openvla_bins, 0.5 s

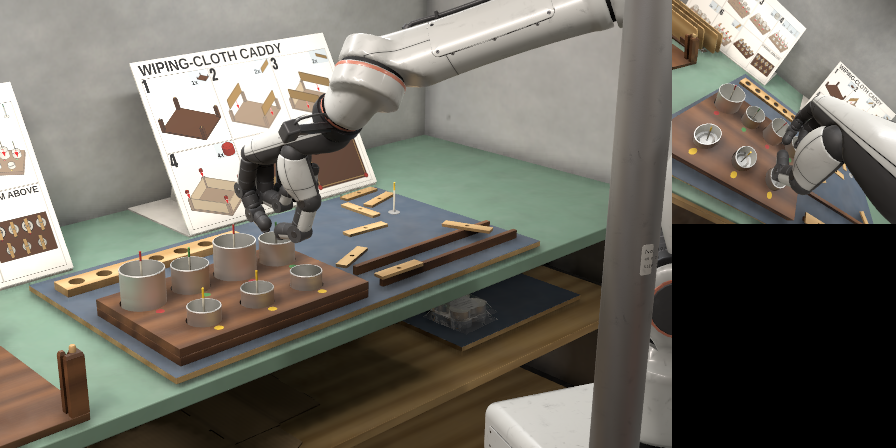R -82 15 1445, -7 91 41, -68 -35 64, 2, tips 24 49 154, 25 84 157, 9 61 105, -14 57 91, -31 56 81. Base. Camera 1413, -1 -94 -34

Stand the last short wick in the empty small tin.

168 102 207 127 125 126 4 128 128 128 128 128 128 128 128 128 128 128 129 128 127 131 128 128 128
